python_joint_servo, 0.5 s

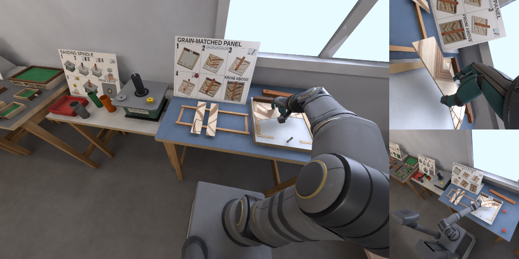R joints 7 -4 -14 113 27 31 -70, 486 -119 944, 18 -30 -94, 92 40 5, 29, tips 13 11 105, 13 66 105, 5 38 53. Torso joints 408. Base. Camera 12 172 1371, 59 11 -80, 18 -98 0
arm.servo_j([0.122, -0.066, -0.240, 1.978, 0.475, 0.544, -1.213])
arm.gripper.move(0.029)
arm.move_thumb(0.013, 0.011, 0.105)
arm.move_index(0.013, 0.066, 0.105)
arm.move_middle(0.005, 0.038, 0.053)
torso.move(0.408)
base.move(0.000, 0.000, 0.000)

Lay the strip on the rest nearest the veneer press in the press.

arm.servo_j([0.146, 0.036, -0.198, 1.912, 0.004, 0.433, -0.490])
arm.gripper.move(0.013)
arm.move_thumb(0.014, 0.025, 0.102)
arm.move_index(0.014, 0.054, 0.103)
